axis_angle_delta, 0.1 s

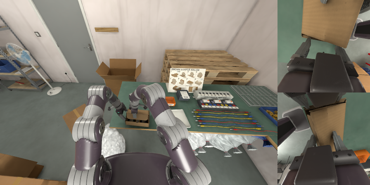R 475 31 131, 3 -1 -100, 100 -10 3, 58. L 499 131 78, -3 -32 -95, -100 8 1, 84. Base. Camera 21 0 838, 71 0 -70, 0 -100 0

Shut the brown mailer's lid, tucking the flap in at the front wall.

right position: 0.2 0.0 -0.3; rotation: -0.16 0.97 -0.17 0.1; gripper: 5.8
left position: 0.0 0.0 -0.9; rotation: 0.62 -0.78 -0.08 1.1
base: 0.0 0.0 0.0
